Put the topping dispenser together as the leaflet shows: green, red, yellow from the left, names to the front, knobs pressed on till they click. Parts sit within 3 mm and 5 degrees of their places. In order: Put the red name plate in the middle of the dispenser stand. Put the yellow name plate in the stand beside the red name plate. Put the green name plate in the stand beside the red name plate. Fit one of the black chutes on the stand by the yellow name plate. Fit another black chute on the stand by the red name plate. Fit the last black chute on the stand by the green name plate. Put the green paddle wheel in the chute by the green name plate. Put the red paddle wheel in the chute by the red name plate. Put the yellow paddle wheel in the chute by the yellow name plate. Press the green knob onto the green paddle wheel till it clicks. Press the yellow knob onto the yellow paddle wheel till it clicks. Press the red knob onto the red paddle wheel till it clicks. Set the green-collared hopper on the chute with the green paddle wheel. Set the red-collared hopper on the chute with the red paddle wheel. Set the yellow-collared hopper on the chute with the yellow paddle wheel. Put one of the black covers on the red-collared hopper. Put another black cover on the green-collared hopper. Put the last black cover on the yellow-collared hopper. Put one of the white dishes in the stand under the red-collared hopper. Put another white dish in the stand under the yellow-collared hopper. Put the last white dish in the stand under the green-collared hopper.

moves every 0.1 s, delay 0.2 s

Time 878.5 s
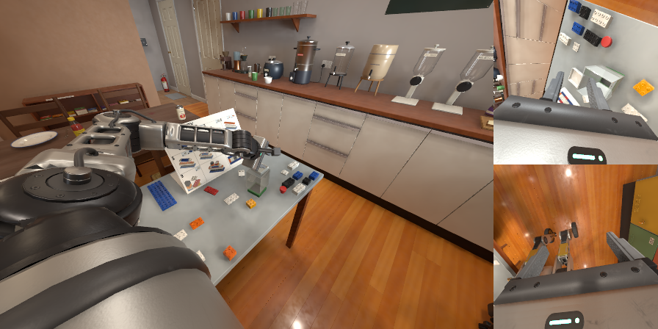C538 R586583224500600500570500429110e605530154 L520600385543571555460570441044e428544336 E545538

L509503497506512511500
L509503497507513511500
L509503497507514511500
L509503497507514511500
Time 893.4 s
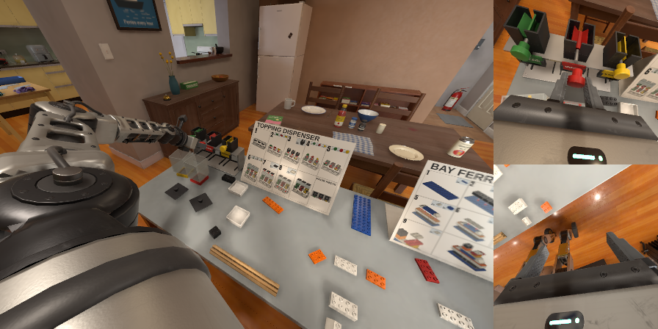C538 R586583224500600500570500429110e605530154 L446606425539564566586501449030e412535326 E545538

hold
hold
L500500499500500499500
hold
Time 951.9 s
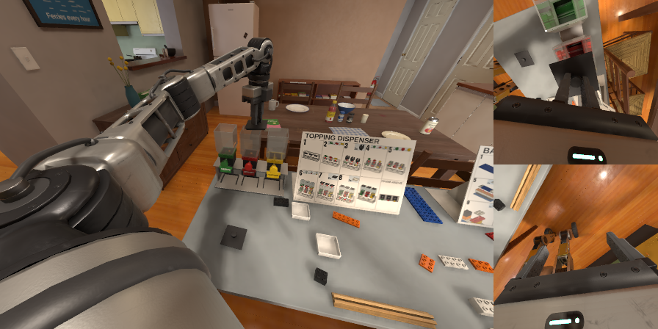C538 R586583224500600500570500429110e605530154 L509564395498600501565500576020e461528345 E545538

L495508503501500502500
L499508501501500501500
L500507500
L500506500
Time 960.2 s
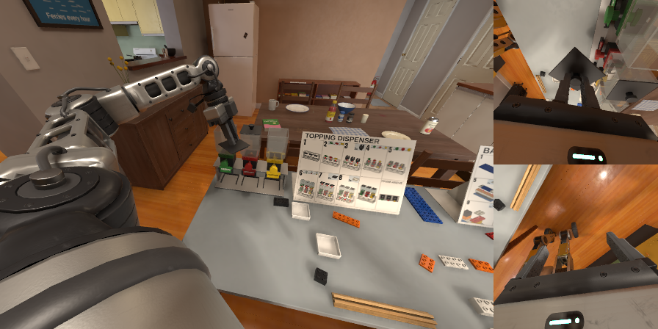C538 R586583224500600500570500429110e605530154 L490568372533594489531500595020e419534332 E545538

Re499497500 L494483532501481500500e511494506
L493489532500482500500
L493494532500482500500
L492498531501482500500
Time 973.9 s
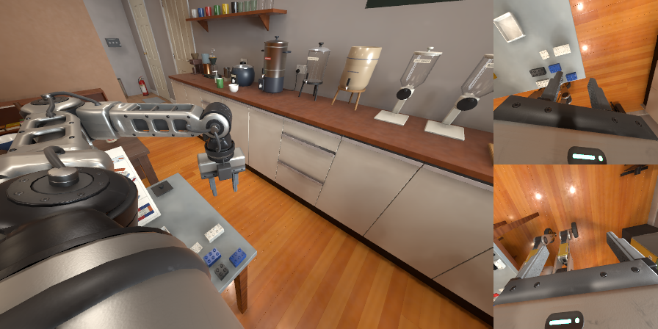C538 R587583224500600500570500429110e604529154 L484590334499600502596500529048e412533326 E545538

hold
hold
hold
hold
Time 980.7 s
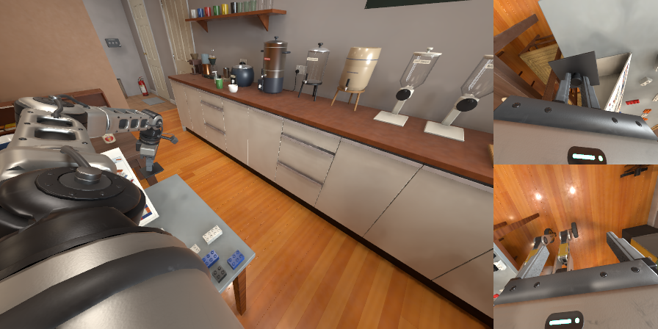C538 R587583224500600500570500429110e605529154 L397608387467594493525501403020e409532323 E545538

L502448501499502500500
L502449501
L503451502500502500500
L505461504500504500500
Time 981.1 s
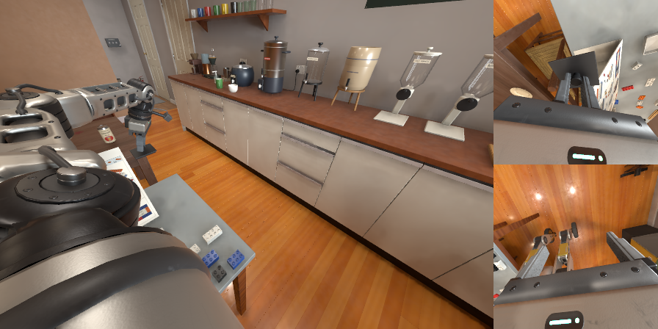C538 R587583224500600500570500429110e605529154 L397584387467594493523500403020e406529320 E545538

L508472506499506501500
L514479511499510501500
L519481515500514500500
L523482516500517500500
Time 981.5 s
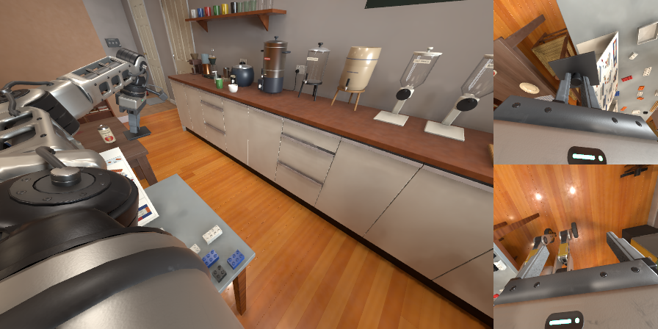C538 R587583224500600500570500429110e605529154 L399566389467594494518501402020e408529322 E545538

L525483517500518500500
L524485517500517500500
L520488514500514501500
L514492510500510501500
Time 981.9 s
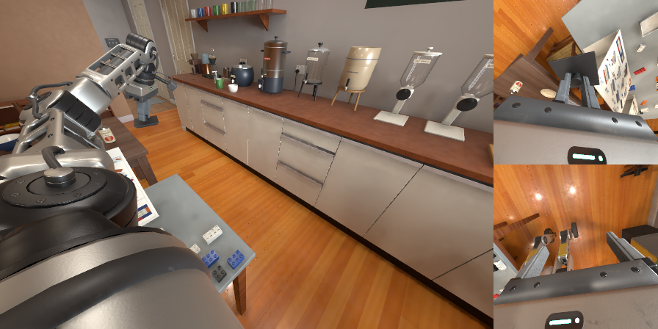C538 R587583224500600500570500429110e605529154 L409558396467594502494500400020e414532328 E545538

L509496506500506500500
L504498503
hold
hold
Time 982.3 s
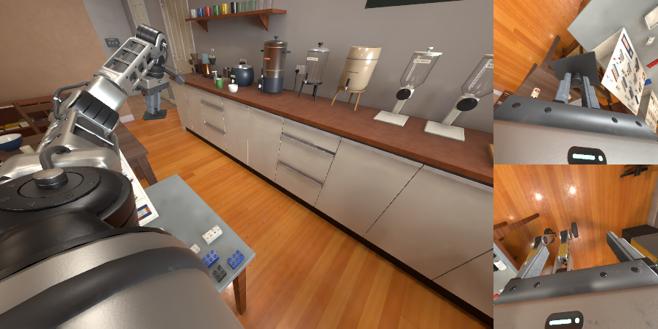C538 R587583224500600500570500429110e605529154 L416554400467594508478500402020e420533332 E545538

hold
B496500500
B491500501
B484500501
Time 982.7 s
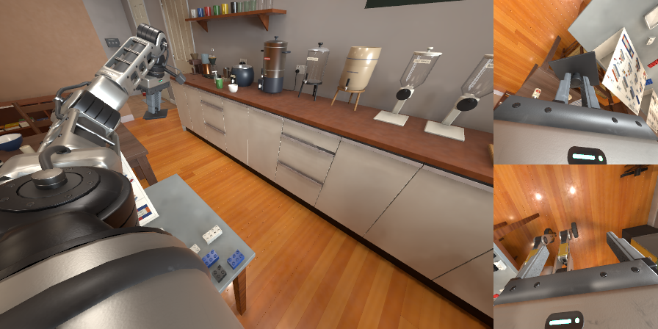C538 R587583224500600500570500429110e605529154 L416554400467594508478500402020e420533332 E545538

B477500501
B470500502
B465500502
B459500503
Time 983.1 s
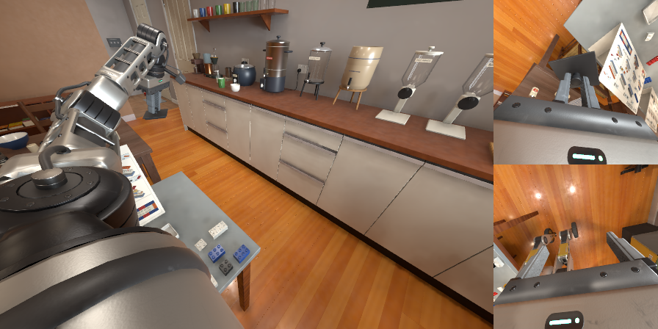C538 R586583224500600500570500429110e606529155 L416554400467594508478500402020e421533333 E545538

B454500503
B449500503
B444500503
B440500504
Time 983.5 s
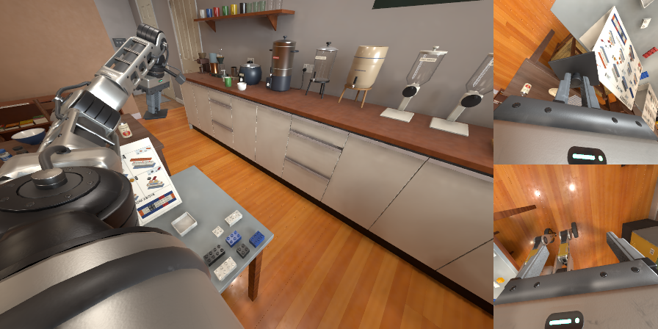C538 R587583224500600500570500429110e607529156 L416554400467594508478500402020e422533334 E545538

B437499504
B434499504
B431500504
B429500505
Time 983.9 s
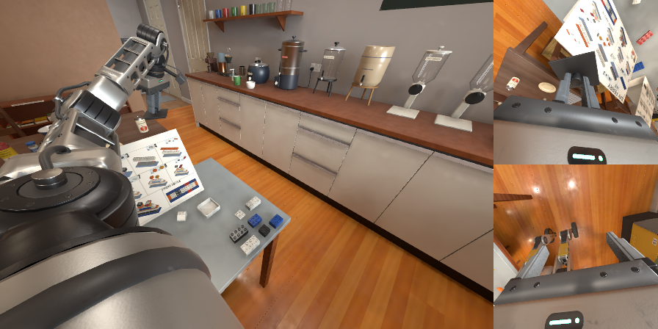C538 R587583224500600500570500429110e607529157 L416554400467594508478500402020e423533335 E545538

L500500500 B428500505
B428500504
B428500504
B429499505
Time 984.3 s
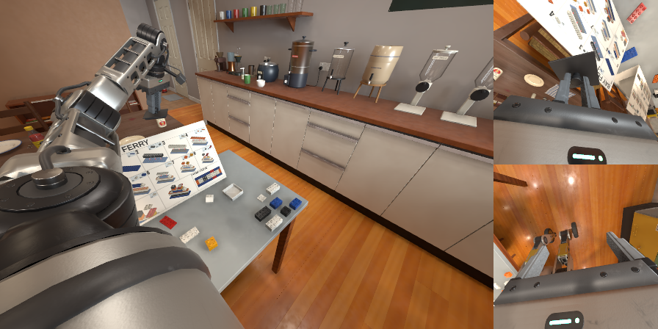C538 R587583224500600500570500429110e608529157 L416554400467594508478500402020e423533335 E545538

B430499505
B431500504
B434500504
B437500504
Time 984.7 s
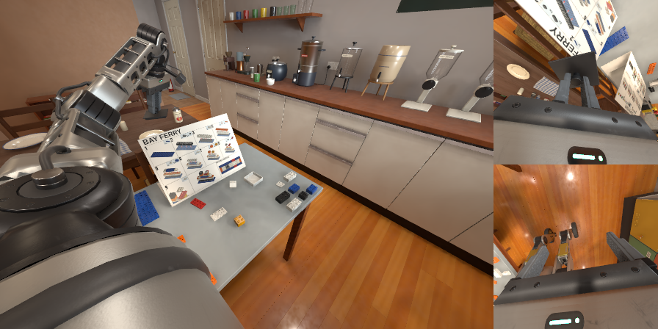C538 R587583224500600500570500429110e605529154 L416554400467594508478500402020e420533332 E545538

B441500504
B445500503
B450500503
B455500503
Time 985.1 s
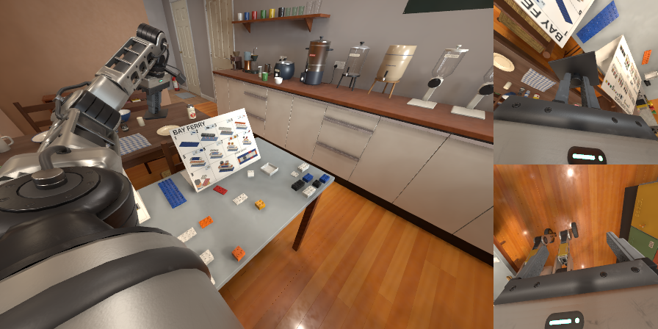C538 R587583224500600500570500429110e607529156 L416554400467594508478500402020e422533335 E545538

B460500503
B465500502
B471500501
B478500501
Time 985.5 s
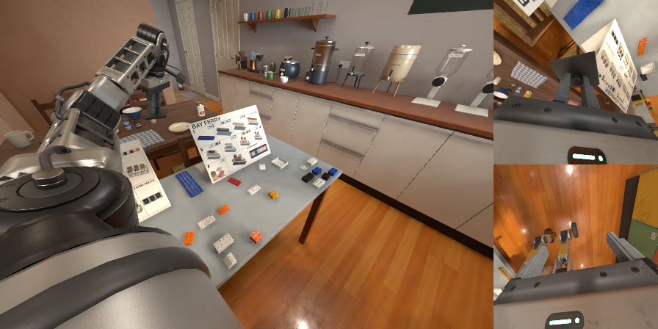C538 R587583224500600500570500429110e605529154 L416554400467594508478500402020e420533332 E545538

B485500501
B492500501
B497500502
B500500508
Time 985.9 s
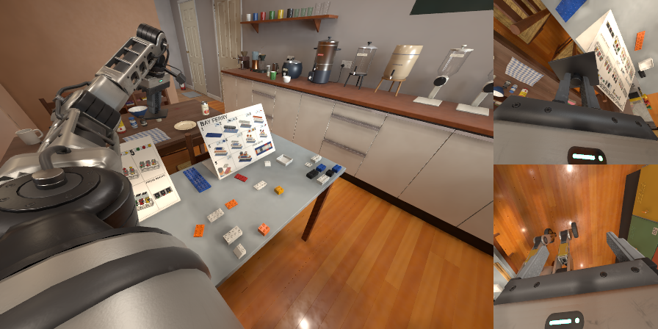C538 R587583224500600500570500429110e605529155 L416554400467594508478500402020e420533333 E545538

B500500518
B500500529
L498500499 B500500539
R500500501 L498500499 B500500548
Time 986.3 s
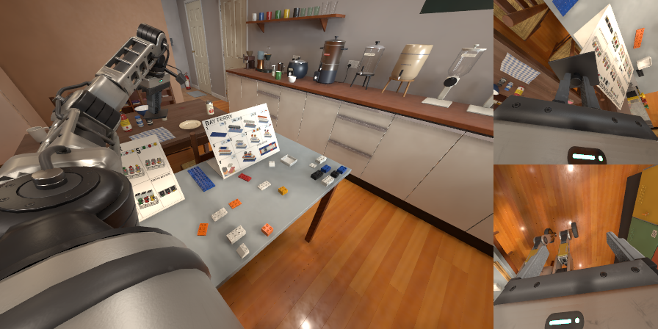C538 R586583224500600500570500429110e604529153 L416554400467594508478500402020e421533333 E545538

R500500501 B500500556
L499500500 B500500564
B499500570
L499500500 B499500574
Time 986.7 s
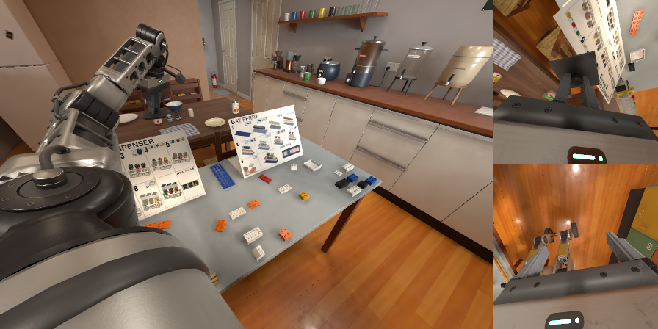C538 R587583224500600500570500429110e603529152 L415554400467594508478500402020e422533334 E545538

B500500576
B500500578
B500500579
B500500577
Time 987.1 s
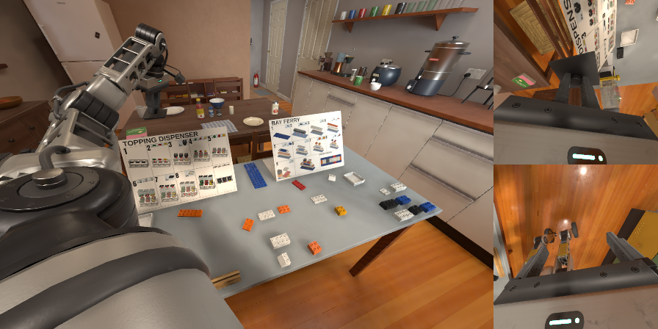C538 R587583224500600500570500429110e605529155 L415554400467594508478500402020e420533332 E545538

B500500574
B500500570
B500500564
B500500557
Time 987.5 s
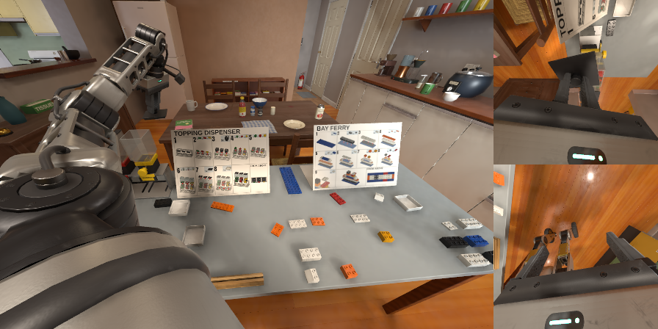C538 R587583224500600500570500429110e603529152 L415554400467594508478500402020e422533334 E545538

B500500549
B500500540
L501499500 B500500530
L502499500 B500500519
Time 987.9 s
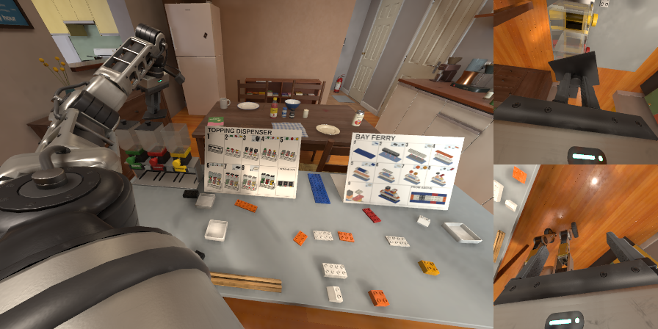C538 R587583224500600500570500429110e604529153 L415554400467594508478500402020e421533333 E545538

L502500500 B500500509
R500500499 L502500501
hold
hold
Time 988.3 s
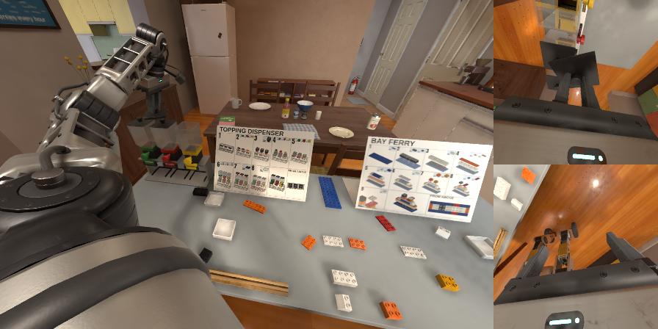C538 R587583224500600500570500429110e605529155 L416554400467594508478500402020e420533332 E545538

hold
L502500502500502500500
L506500504500504500500
L512499507500508500500
L517499510500512500500
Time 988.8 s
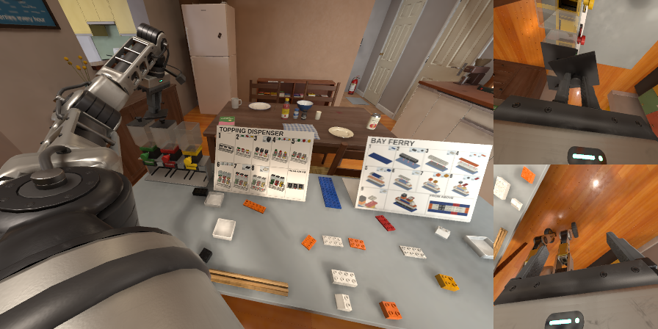C538 R586583224500600500570500429110e605529154 L416554400467594508478500403020e420533332 E545538

L522501513500516500500
L525503514500517500500
L526504514500517500500
L524506513500517500500
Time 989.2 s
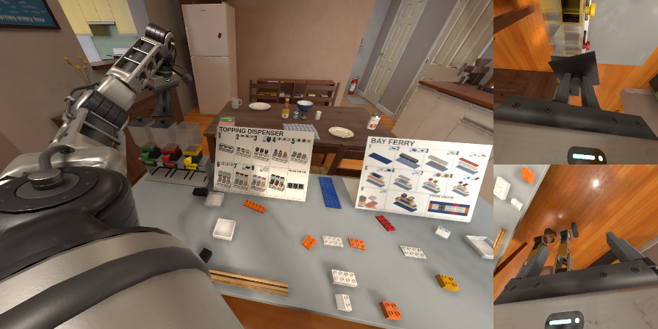C538 R586583224500600500570500429110e605529154 L423554405469594513461500408020e424534335 E545538

L520511510500514500500
L514516507500509500500
L508516504500505500500
L502513501
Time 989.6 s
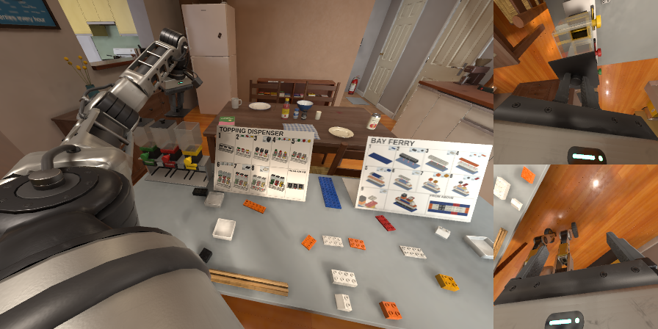C538 R586583224500600500570500429110e605529154 L434557410473594520440500420020e427535337 E545538

L500507499
hold
L500500500
hold
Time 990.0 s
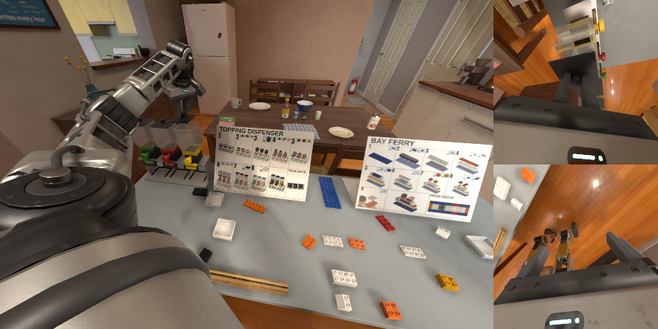C538 R586583224500600500570500429110e605529154 L436563411474594521436500423020e426536336 E545538

hold
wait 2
L503503498
L506506496
L506509495
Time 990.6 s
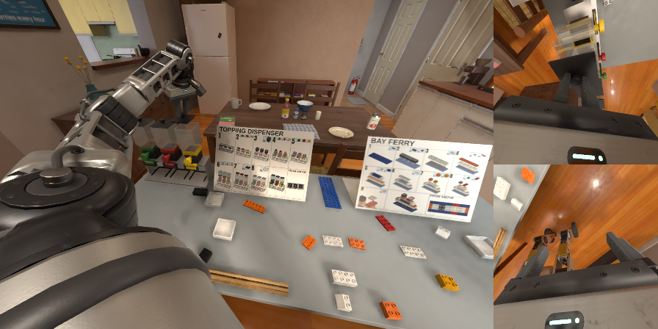C538 R586583224500600500570500429110e605529154 L436563411474594521436500423020e426536336 E545538

L505510496
L503509498
L501507499500500500500
L500506500
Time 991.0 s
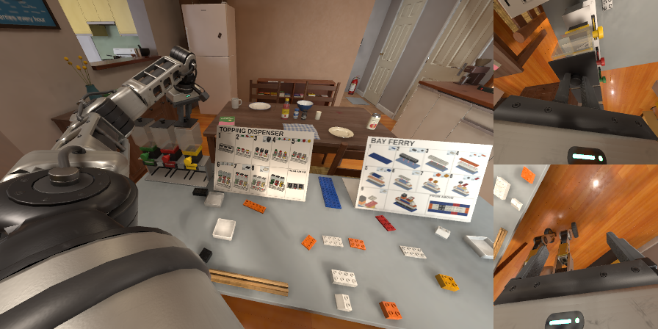C538 R586583224500600500570500429110e605529154 L438567409474594522436500423020e424537335 E545538

L500506500
L500504500
hold
hold
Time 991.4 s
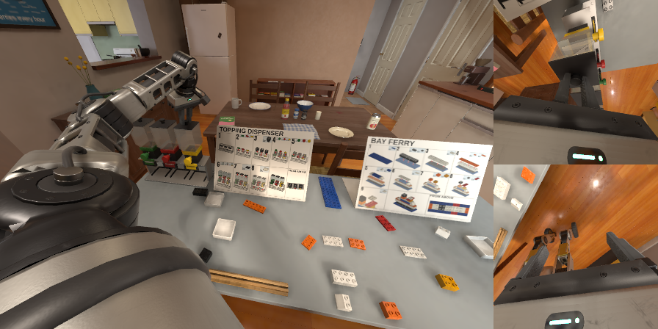C538 R586583224500600500570500429110e605529154 L438570409474594522436500423020e423537334 E545538

L500500500500500500516
L500499500
L500494500
L500487500
L501478499500499499500
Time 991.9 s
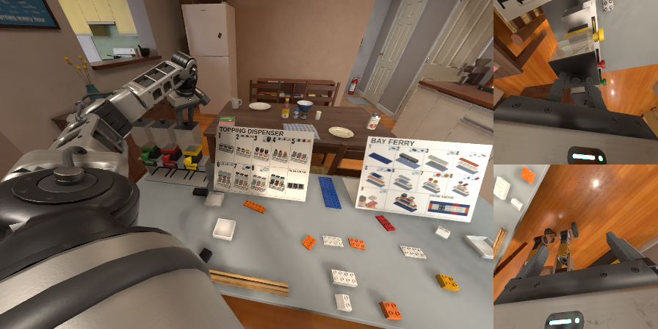C538 R586583224500600500570500429110e605529154 L438569409474594522436500423036e423537334 E545538

L502472498500498498500
L505480493501496495500
L508492487501493492500
L511502483501490489500
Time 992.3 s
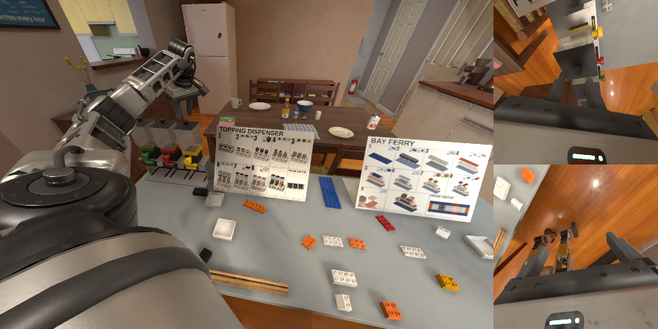C538 R586583224500600500570500429110e605529154 L439561409475594521437501422036e426536336 E545538

L513508481501488487540
L514511481501487486540
L515510482501487485538
L515510483501488485500
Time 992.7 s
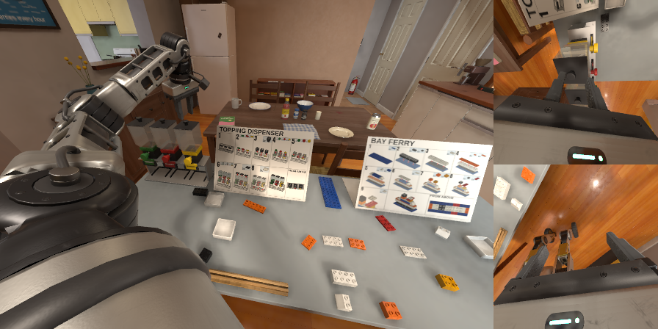C538 R586583224500600500570500429110e605529154 L443560402487597521450511414053e419535332 E545538

L515509484501488485500
L515509484501488485500e481489481
L515508485501488485500
L514508487501488485500
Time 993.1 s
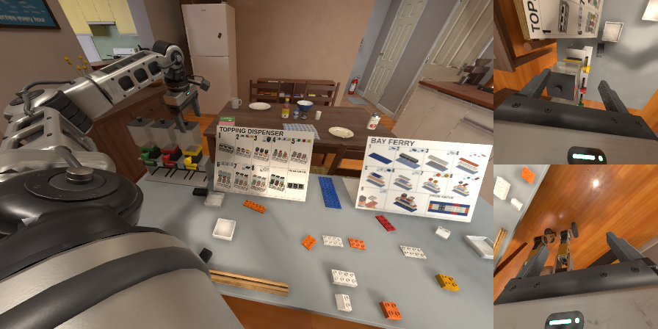C538 R586583224500600500570500429110e605529154 L450565394504598522470522407091e410529324 E545538

L512508488501488485500
L511506490501489486500
L510504491501490489500
L507503494500493492500
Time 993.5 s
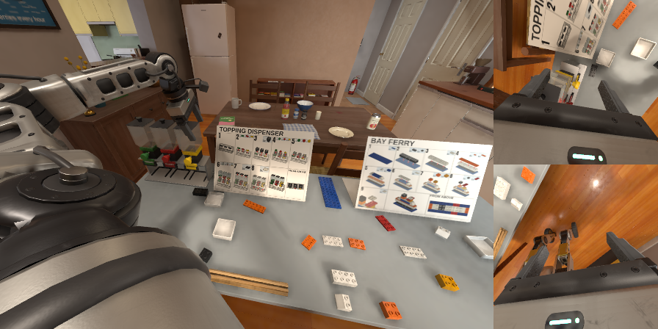C538 R586583224500600500570500429110e605529154 L455568389519595525491527404091e403525316 E545538

L504502496500496495500
L502501499
L501501500500500499500
hold
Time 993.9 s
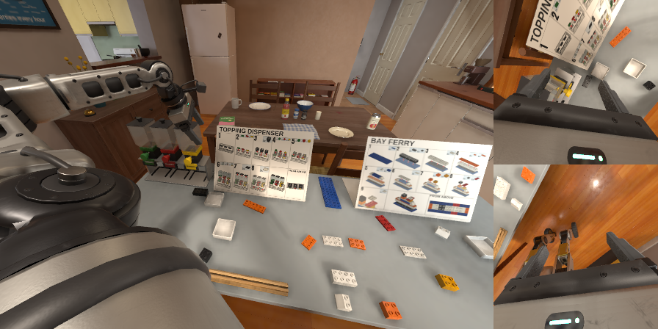C538 R586583224500600500570500429110e605529154 L459570386529591529508528404091e400523311 E545538

hold
hold
B500500495
B500500486
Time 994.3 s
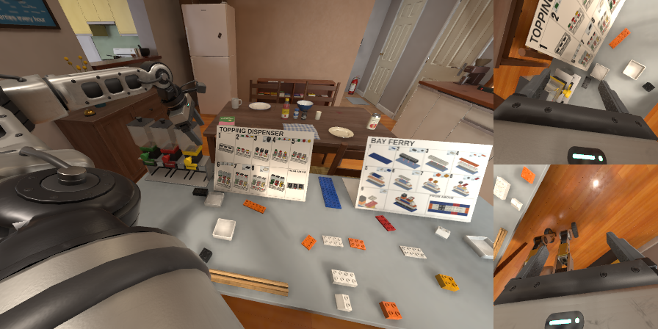C538 R586583224500600500570500429110e605529154 L459570386530591529509528404091e400523311 E545538

B500500476
B500500466
R500500499 L501499500 B500500457
B500500449
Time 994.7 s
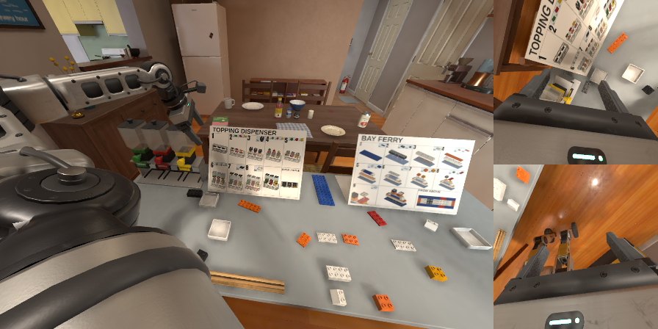C538 R586583224500600500570500429110e606529156 L459570386530591529509528404091e399523310 E545538

L501500500 B500500442
B500500436
B500500431
L501500500 B500500426
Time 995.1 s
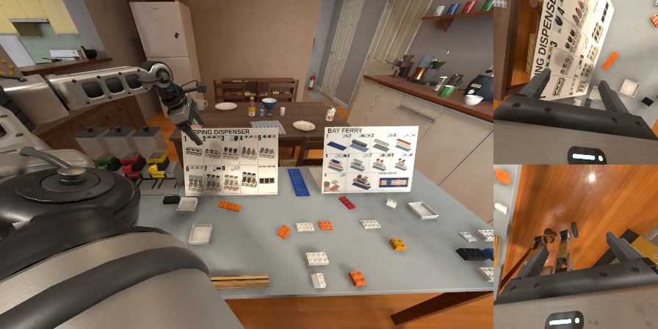C538 R586583224500600500570500429110e606529157 L459570386530591529508528404091e398523309 E545538

B500500422
R500500499 B500500420
B500500420
B500500421
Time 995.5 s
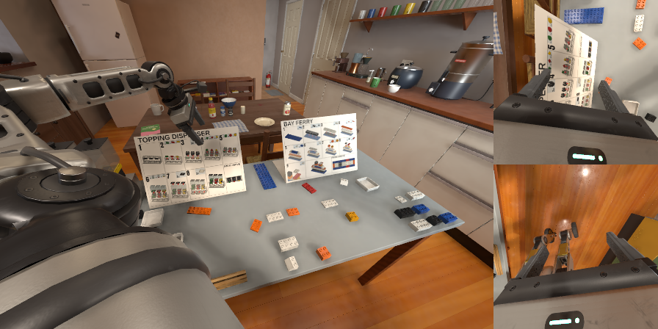C538 R586583224500600500570500429110e607529157 L460570386530591529508528404091e398523309 E545538

B500500423
B500500425
B500500429
B500500435
